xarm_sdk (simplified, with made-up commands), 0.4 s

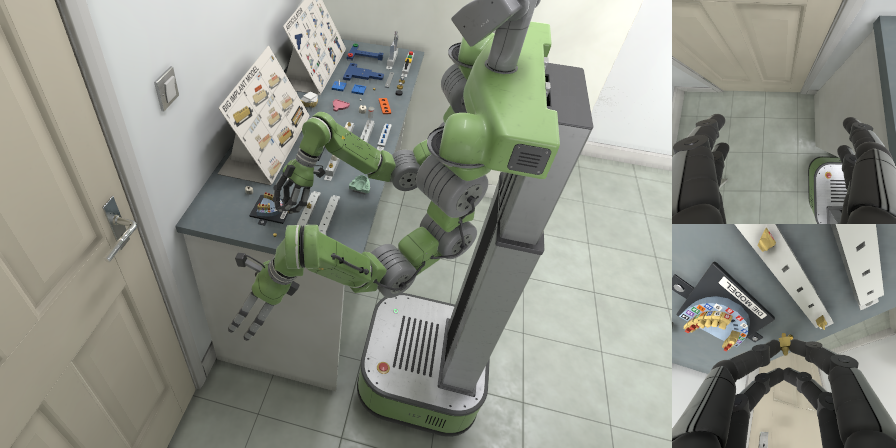R 516 58 84, 30 40 -87, -80 60 0, 7, tips 18 -10 147, 18 13 147, -18 4 146, -18 -6 146. L 443 460 180, 46 0 -89, 0 -100 0, 126, tips 18 74 147, 18 -74 147, -18 -74 147, -18 74 147. Base. Camera 134 1037 1085, 16 -68 -71, -97 -26 3
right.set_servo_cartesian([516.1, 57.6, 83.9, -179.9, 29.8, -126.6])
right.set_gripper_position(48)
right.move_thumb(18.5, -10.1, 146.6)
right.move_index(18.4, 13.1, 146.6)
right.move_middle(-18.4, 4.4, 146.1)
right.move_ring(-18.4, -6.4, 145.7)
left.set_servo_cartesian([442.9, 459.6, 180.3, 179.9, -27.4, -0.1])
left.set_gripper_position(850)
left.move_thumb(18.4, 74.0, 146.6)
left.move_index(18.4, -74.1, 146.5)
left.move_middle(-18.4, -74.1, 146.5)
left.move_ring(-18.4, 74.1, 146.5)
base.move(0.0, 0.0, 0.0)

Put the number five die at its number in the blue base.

right.set_servo_cartesian([558.1, 41.6, 83.2, -180.2, 29.9, -140.8])
right.set_gripper_position(0)
right.move_thumb(18.5, 1.9, 140.6)
right.move_index(18.4, -5.4, 138.6)
right.move_middle(-18.4, -11.5, 137.6)
right.move_ring(-18.4, 9.6, 137.7)
left.set_servo_cartesian([442.8, 459.6, 180.3, 179.9, -27.4, -0.1])
base.move(0.1, 0.1, 0.0)
